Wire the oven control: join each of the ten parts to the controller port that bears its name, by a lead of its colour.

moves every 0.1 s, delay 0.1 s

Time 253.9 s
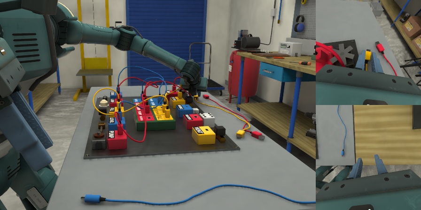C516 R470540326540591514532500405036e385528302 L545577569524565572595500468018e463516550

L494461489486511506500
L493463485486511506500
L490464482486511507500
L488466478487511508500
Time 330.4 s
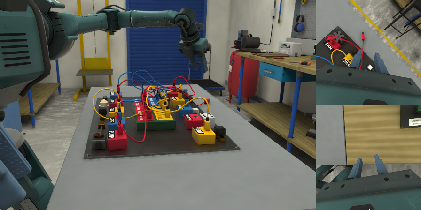C516 R471540310540591513531500405036e386528287 L546549536536586536571500430036e455501542

L514522529508485493500e512501493
L513525527509485494500
L511528525509485495500
L509531521508485495500
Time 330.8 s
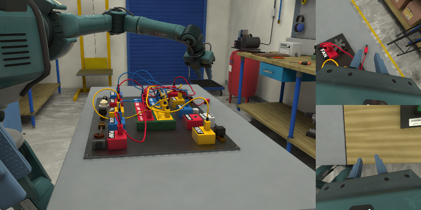C516 R471540310540591513531500405036e386528287 L552560549533577555585500448036e462503538

L507530515508484495500
L504528510509484496500
L502523505509484497500
L501518502507485498500
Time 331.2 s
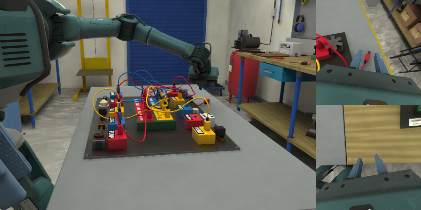C516 R471540310540591513531500405036e386528287 L554572554524568569595500467036e470508531

L500510500504491499500
L500504500
hold
hold
